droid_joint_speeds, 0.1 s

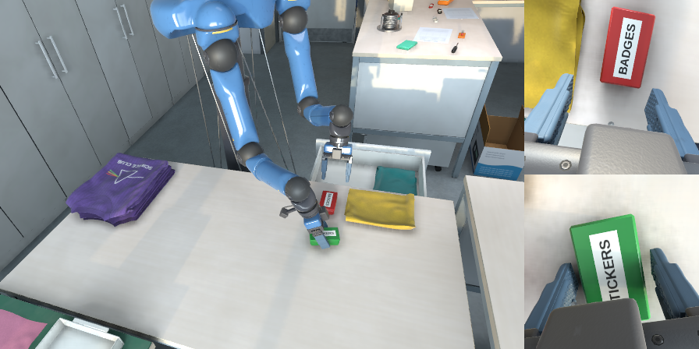R joints 22 17 90 18 -95 -54, 570 -340 825, 30 22 -93, 58 -82 0, 74. L joints -36 23 95 11 -100 -30, 496 -136 900, 14 -33 -93, -93 -36 -1, 74. Torso joints 646. Base. Camera 940 -1015 1713, -52 58 -63, 78 62 -8

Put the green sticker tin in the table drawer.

[-0.01, 0.01, -0.06, 0.00, 0.04, -0.01, 0.21, -0.13, 0.12, -0.21, 0.07, 0.10, 0.07, 0.21, 0.000, 0.000, 0.000, 0.00]
